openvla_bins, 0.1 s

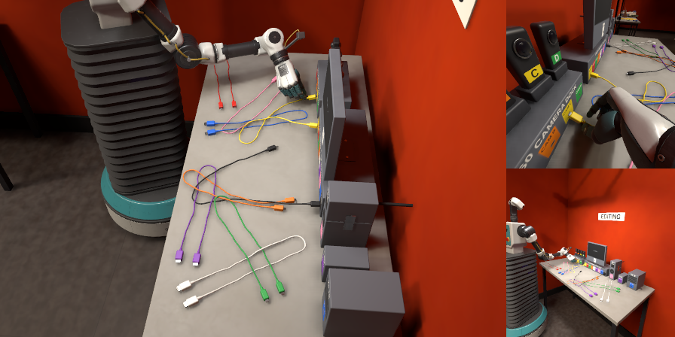R 183 -268 1688, 56 59 58, -7 73 -68, 5, tips 15 32 124, 16 61 126, 6 43 74, -10 40 66, -22 39 59. Base. Camera 1089, 0 -68 -73

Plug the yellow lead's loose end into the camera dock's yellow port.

128 127 128 128 128 128 13 128 128 128 128 128 128 128 128 128 128 128 128 128 128 128 128 128 128
